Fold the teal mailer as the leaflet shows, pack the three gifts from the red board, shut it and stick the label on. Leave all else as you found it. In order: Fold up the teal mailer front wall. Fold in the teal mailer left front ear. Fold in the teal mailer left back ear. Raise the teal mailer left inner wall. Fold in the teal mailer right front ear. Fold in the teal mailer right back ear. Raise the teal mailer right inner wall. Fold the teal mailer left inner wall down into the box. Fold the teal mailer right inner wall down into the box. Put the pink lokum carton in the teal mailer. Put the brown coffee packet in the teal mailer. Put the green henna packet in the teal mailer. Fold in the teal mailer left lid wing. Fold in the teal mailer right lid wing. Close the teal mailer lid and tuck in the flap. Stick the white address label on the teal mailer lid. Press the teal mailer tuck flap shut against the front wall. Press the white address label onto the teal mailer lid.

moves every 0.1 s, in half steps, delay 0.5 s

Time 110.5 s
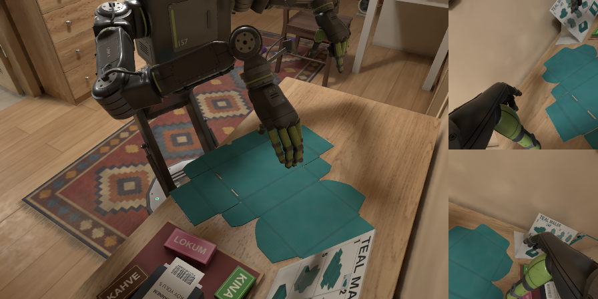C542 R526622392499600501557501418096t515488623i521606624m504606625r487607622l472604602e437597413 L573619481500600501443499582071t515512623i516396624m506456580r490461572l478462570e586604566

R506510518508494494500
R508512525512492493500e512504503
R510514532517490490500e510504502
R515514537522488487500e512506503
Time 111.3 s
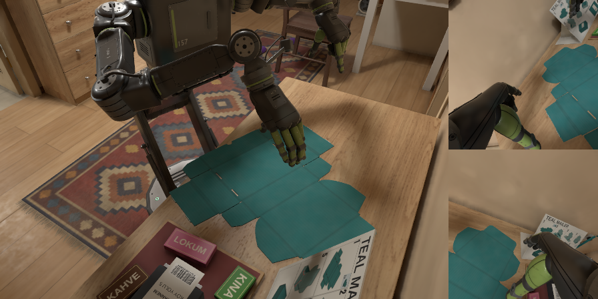C542 R529624396503600508561504421096t515488623i521606624m504606625r487607622l472604602e436598413 L573619480500600501443499582072t515512623i516395624m506456575r490460567l479461559e586604566

R520496565539488475500e503514503
R520488567544490472500e503516503
R518480567549492471500e503516503
R515470564553496470500e503518503
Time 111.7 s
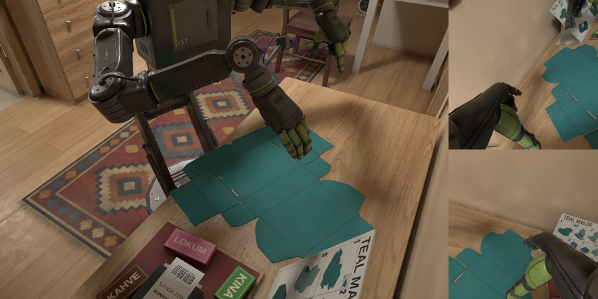C542 R533627407512595527569512428096t515488623i521606624m504606625r487607622l472604602e434599413 L573619480500600501443499582072t515512623i516395624m506456575r490460567l479461559e586603566

R512460557555500469500e497520503
R511452546559504470500e499522504
R510444534561508470500e501522504
R508438517565514471500e497524505
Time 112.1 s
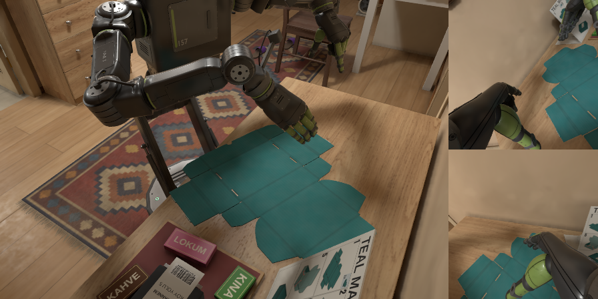C542 R539624422525579556577518439096t515488623i521606624m504606625r487607622l472604602e431601413 L573619481500600501443499582072t515512623i516395624m506456575r490460567l479461559e586604566

R505436497569520472500e497524505
R502440478570524475500e499526506
R501444457574530478500e499528506
R501450438581534483500e502528507
